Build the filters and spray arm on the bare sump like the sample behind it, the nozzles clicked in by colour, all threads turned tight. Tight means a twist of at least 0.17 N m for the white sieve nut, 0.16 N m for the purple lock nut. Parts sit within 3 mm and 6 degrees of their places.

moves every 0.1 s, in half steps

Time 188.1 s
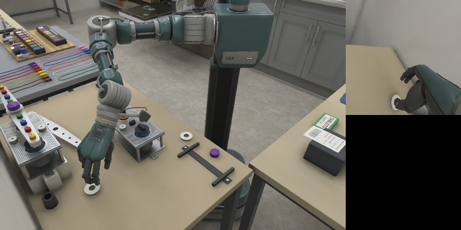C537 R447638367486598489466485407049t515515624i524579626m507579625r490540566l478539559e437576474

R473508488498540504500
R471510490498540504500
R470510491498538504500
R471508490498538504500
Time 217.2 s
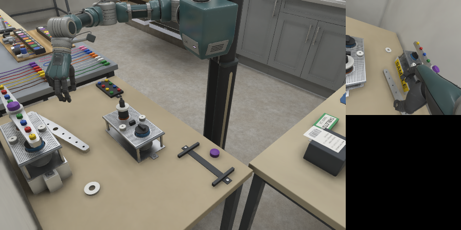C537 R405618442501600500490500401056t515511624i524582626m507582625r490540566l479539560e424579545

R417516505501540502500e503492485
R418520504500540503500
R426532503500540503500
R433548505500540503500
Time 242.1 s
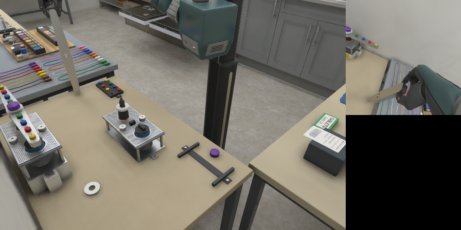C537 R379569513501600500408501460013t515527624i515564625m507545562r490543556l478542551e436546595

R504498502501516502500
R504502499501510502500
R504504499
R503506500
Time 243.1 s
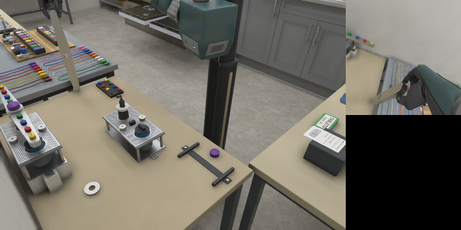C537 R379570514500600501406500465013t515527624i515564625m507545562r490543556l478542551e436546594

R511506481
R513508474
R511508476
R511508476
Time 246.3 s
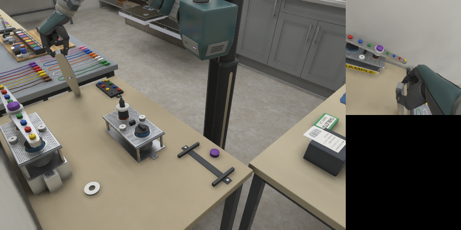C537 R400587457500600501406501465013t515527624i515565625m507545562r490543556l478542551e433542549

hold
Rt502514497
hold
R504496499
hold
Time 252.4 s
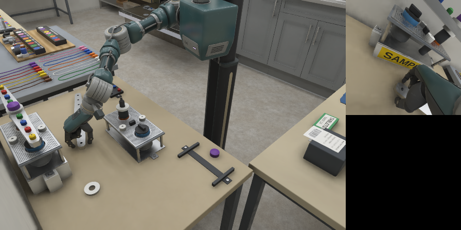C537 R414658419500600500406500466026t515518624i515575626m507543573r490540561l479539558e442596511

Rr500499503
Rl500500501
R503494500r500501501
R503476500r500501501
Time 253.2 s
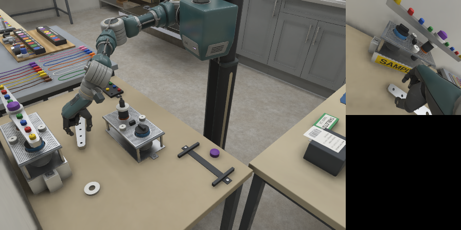C537 R416642422500600500408500462026t515518624i515575626m506544574r490540566l478539560e438589514

R552444569500490500500e457470565
R563472585502490499500e457488578
R568492592502490499500e463496576
R569500593502490499500e471502569
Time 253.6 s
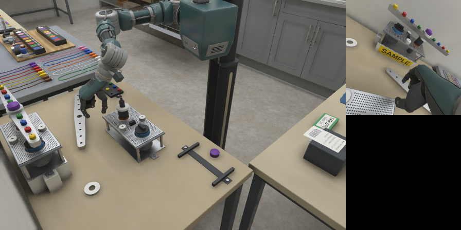C537 R429636439500600500411500455026t515518624i515575626m506544574r490540566l478539560e429585529

R571500592502490499500e475500568
R572504591502490499500e480506565
R570512588502490499500e485510558
R561536577502490499500e490522549
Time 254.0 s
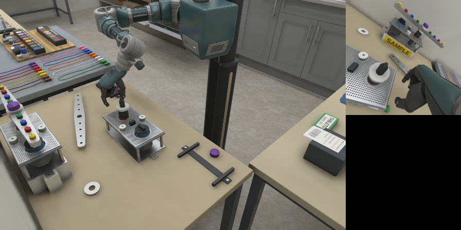C537 R442638458499600500414499449026t515518624i515575626m506544574r490540566l478539560e425585543

R549560561502492499500e494530538
R530568535502494499500
R514556514502496499500
R505534503
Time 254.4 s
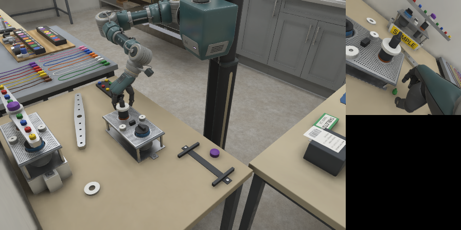C537 R447650465500600501416500446026t515518624i515575626m506544574r490540566l478539560e424592548

hold
R502500499
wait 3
R503498498
R502498496
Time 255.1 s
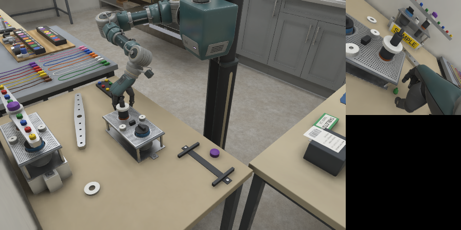C537 R447651465500600501416501446026t515518624i515575626m506544574r490540566l478539560e425593548

hold
hold
hold
R503512500500498500500
R503524500
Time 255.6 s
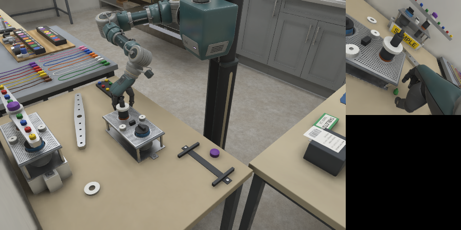C537 R447651464500600501416500445026t515518624i515575626m506544574r490540566l478539560e425593548

R503530500
R504528499
R504524499
R503516500
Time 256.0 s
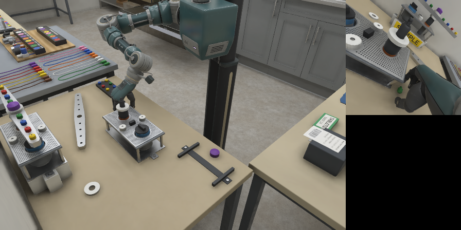C537 R448657464500600501416501445026t515518624i515575626m506544574r490540566l478539560e425597548

R502508499
hold
hold
Rt500503500i499497500
Rt500505500i499495500
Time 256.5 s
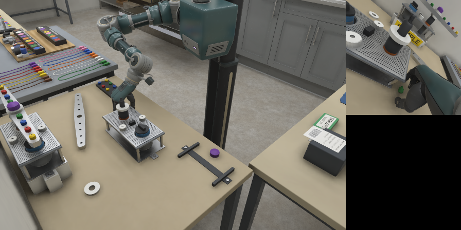C537 R447658464500600501416500445026t515519624i515575625m506544574r490540566l478539560e425598549

Ri500495500
Rt500504500i500494500
Rt500504500i500494500
Rt500504500i500494500
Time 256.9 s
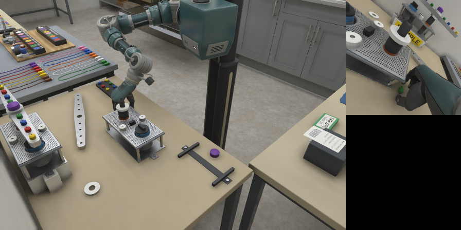C537 R447658464500600501416500445018t515524624i515570626m507544574r490540566l478539560e425597549

Rt500504500i501493500
Rt500504500i501493500
Rt500504500i501493500
Rt500504500i501493499
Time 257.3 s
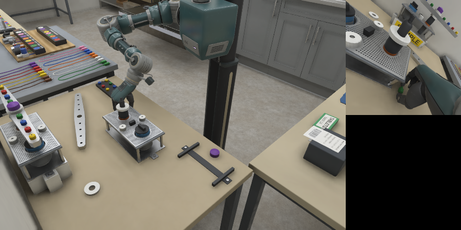C537 R447658464500600500416500445010t515528624i515563626m507544574r490540566l478539560e425597549

Rt500504500i501493499
Rt500501500i500497499
Rt500505498i500494498m500500499r500500499l501500499
Rt501509497i501490497m500500497r500500497l501500497
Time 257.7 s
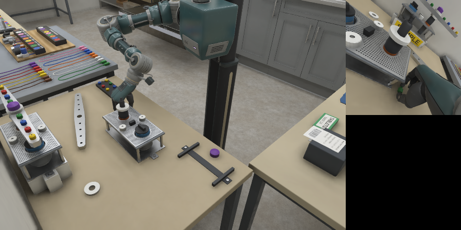C537 R447658464500600501416500445008t515529625i515560626m507544574r490540566l479539559e425597549

hold
Rm500500497r500500497
Rm500500497r500500497l501500498
Rm500500497l501500498
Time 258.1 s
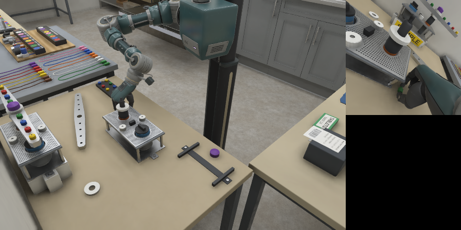C537 R447658464500600501416501445007t515530624i516560626m507544570r490540562l479539556e425597549

Rm500500497r500500497l500500498
R503500500m500500497r500500497l500500498
R503490500
R500478503500496500500m500500497r500501498l500501498e495478507
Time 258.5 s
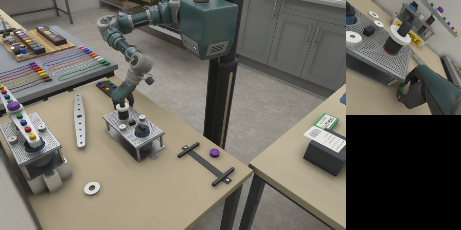C537 R448657464500600501416501445007t515530624i516560626m507544567r490540559l479539554e425597549

R486476511500484500500e491474533
R472482522500472500500m500500497r500501498l500501498e489476563
R462490533500464500500e489474583
R459494535500460500500
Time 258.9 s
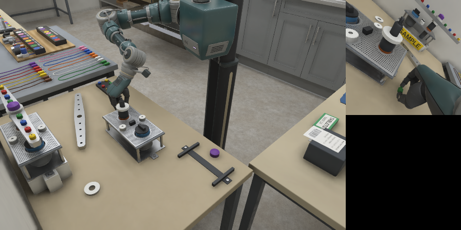C537 R442654469500600501427501431007t515530624i516560626m507544564r491541557l479541552e423592559

R458496534500460500500m500501499r499502499l500501499
R458498534499460498500
R458498534499460498500
R457500536500460500500
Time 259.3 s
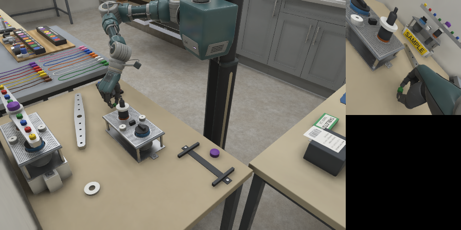C537 R433653476500600501450501413007t515530624i516560626m507545563r490542556l478542551e424587576

R459500535500460500500
R459500535500460500500e509468547
R459498535500460500500
R457498536500460500500
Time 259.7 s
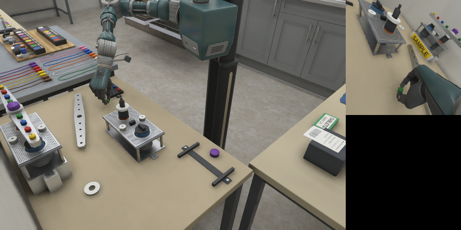C537 R424653483500600501476501403007t515530624i516560626m507545563r490542556l478542551e426581586

R457498536500460500500
R458500534500460500500
R458500534500460500500
R461500534500460500500
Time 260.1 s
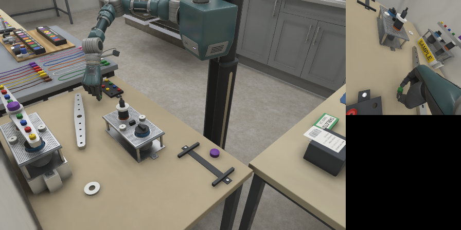C537 R414653491500600501504501400007t515530624i516560626m507545563r490542556l478542551e427582591

R468504531497464500500
R476508522497472500500
R489508512500484500500
hold
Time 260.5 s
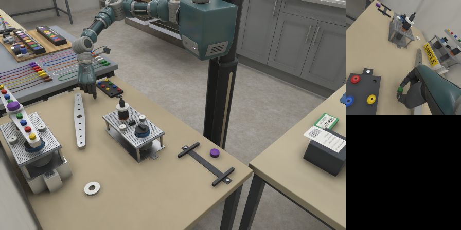C537 R408655496500600500524500403007t515530624i516560626m507545563r490542556l478542551e428586592

hold
hold
R502506499
R502512499
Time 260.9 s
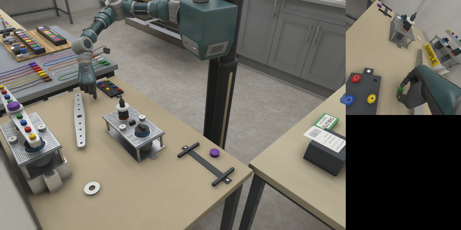C537 R408655496500600500524500403007t515530624i516560626m507545563r490542556l478542551e428586592

R503514500
R503510500
R502506499
R502502499
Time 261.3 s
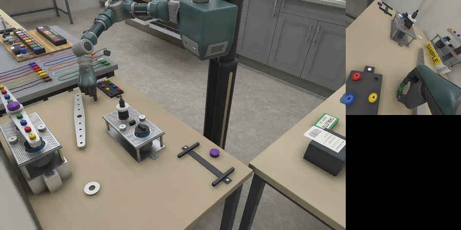C537 R408658496500600500524500403007t515530624i516560626m507545563r490542556l478542551e428587592

hold
hold
Rt500504499i501495499
Rt500501500i500499500
Rt500499500i500501500
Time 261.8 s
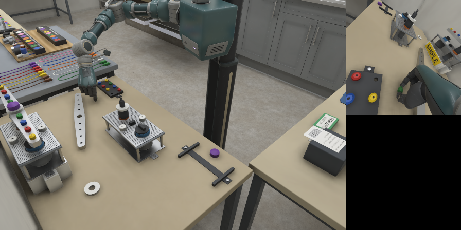C537 R408658496500600500524500403008t515529624i516560626m507545563r490542556l478542551e428588592

Rt500498500i500502500
Rt500498500
Rt500497500i499503500
Rt500495500i499508499m500498503r500500503l500499503
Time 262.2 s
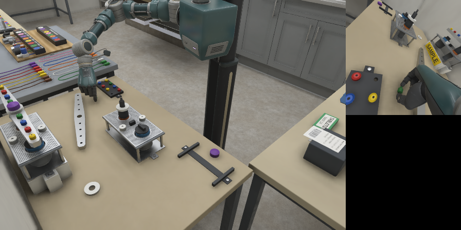C537 R408658496500600500524500403012t515527624i515563626m507545563r490542556l478542551e428588592

Rt500496500m500499503r500499504
Rt500499500m499499507r500497504l501498506
Rr500499505
Rm500500503l500500503
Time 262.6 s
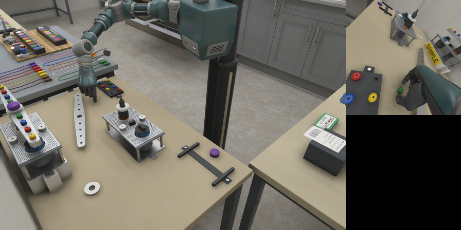C537 R408658496500600500524500403017t515525624i515570625m506544569r490540562l479539557e428588592

Ri500499500m500500502r500500504l500500502
Rm500500502r500500502l500500502
Rr500500502
R503488500m500500502r500500502
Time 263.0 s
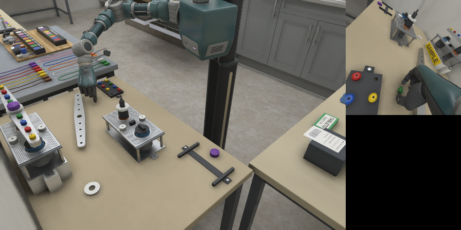C537 R408658496500600500524500403017t515525624i515570625m506543571r490540565l478539559e428588592

R502470499m500500502l501500501e501482504
R502450499500502500500m500500502
R504434499501508502500m500500502
R504440502501510502500
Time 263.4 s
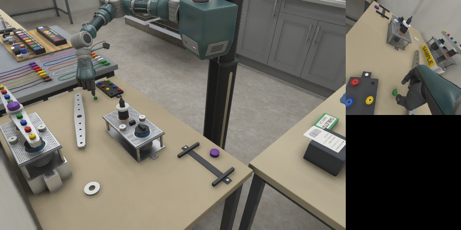C537 R408647496499600500521501402017t515525624i515570625m506543573r490540566l479539560e428583593

R505460503500508500500
R505484503500504500500
R504494502500502500500
hold
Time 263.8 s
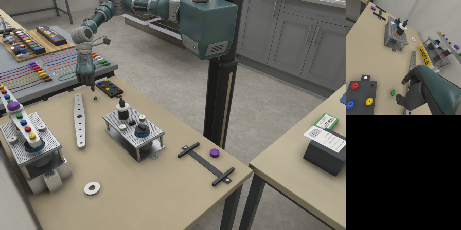C537 R409643497499600500518500402016t515525624i515570625m506543574r490540566l479539560e429581595

hold
R503492500500508497500
R501486502501516492500t501508499i501493499m500500499r500500499l500500499
R498488504503524488500t500501500i500498500m500501501r500500499l500499500
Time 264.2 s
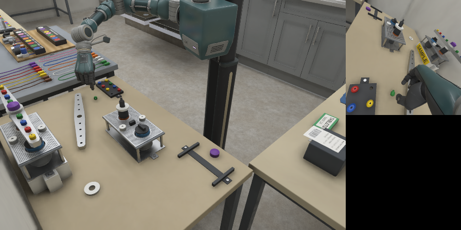C537 R409642497503600501510500401012t515528624i515567625m506543573r490540566l479539559e429580596

R497496505502530483500t501506499i501494499m500501500
R497502502499534483500t500497501i500502501m500500501r500500501e505494509
R498506501499534483500
R501506502499534483500i499502501l500501500
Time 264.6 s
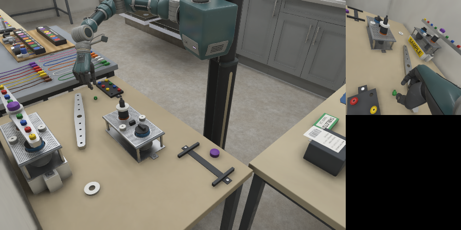C537 R408642498516599498487500401013t515527625i515567626m507543574r490540566l479538560e430579597

R500506503498534484500
R500508503495534484500
R500508503495534484500
R501506502495534484500
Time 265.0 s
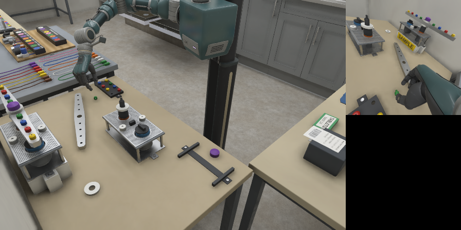C537 R408644498527596490463501407014t515526625i515567626m507543574r490540567l478539560e431579600

R501506502493534485500
R501506502492534483500e508496514
R502508503490534485500
R502506503490534487500
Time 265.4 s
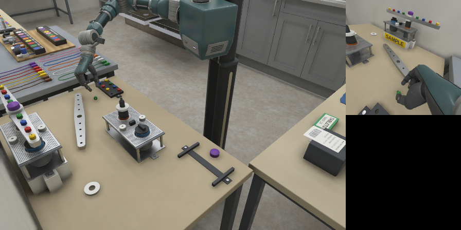C537 R408645498534591476442500419014t515526625i515567626m507543574r490540567l478539560e433579603

R501508504490534487500
R501506502489534486500
R502508503487534487500
R505508503487534490500
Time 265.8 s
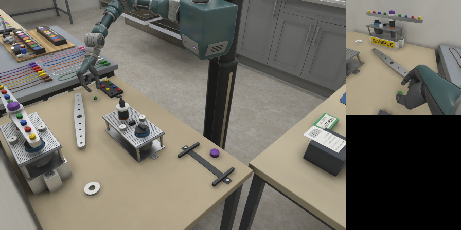C537 R408647498534585461424500435014t515526625i515567626m507543574r490540567l478539560e435579607

R505508503487536490500
R504508502486536488500
R506508501484534490500
R507510502484534492500
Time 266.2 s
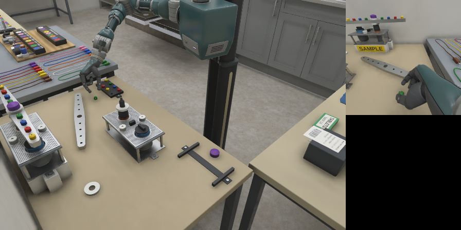C537 R408648498528578444410501456014t515526625i515567626m507543574r490540567l478539560e438584611

R507510502485534494500
R504512502486530496500
R503512500488522497500
R502510499493514498500
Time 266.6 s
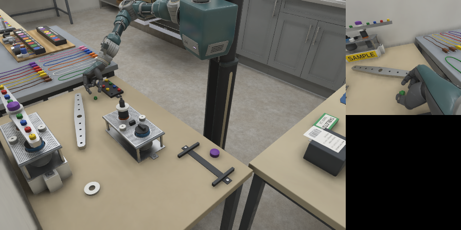C537 R408651499519571433404501473014t515526625i515567626m507543574r490540567l478539560e441593615

hold
hold
hold
R500518500
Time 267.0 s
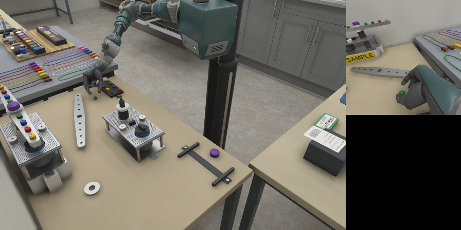C537 R408651498518571432403501475014t515526625i515567626m507543574r490540567l478539560e441595615

R499534498500498500500
R500538500
R502526499
R504514499
